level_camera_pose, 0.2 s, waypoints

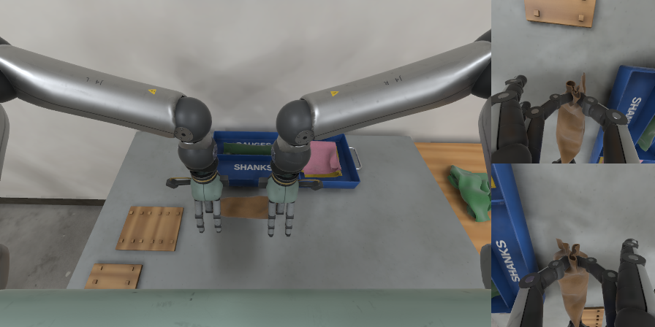R 90 559 256, 0 100 -1, 0 -1 -100, 2, tips 0 -12 144, 23 83 143, 0 7 144, -23 84 143. L -95 558 260, 0 100 -2, 0 2 100, 1, tips 0 12 143, 23 -78 145, 0 -7 144, -23 -77 145. Base. Head 0 54. Camera 672, 0 82 58, 100 0 0
R523640314500600499500499400002t500500500i500500500m500500500r500500500 L476639315500600498500502600001t500500500i500500500m500500500r500500500 B500500500 E500500

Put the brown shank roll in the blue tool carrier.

R524639317500600499500499400000t500520490i500505496m500470481r500505497 L478639317500600498500502600000t500480490m500529482 E499500
